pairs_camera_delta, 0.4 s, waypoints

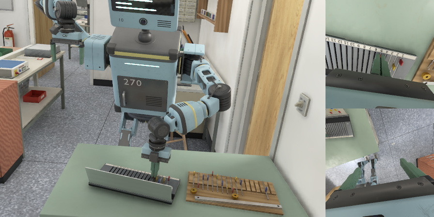R -410 -208 1334, -8 93 35, -99 -11 7, 110. L -34 268 1271, -9 94 34, 96 17 -21, 2. Base. Camera 1477, 8 -93 -35

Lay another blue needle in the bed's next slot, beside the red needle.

R: position x=+0 y=+0 z=-1 rotation rx=+0.1 ry=+0.0 rz=+0.0 | L: position x=+0 y=-6 z=-2 rotation rx=+0.0 ry=+0.0 rz=+0.0 grip=+6 | base forward=+0 left=+0 turn_left=+0.0
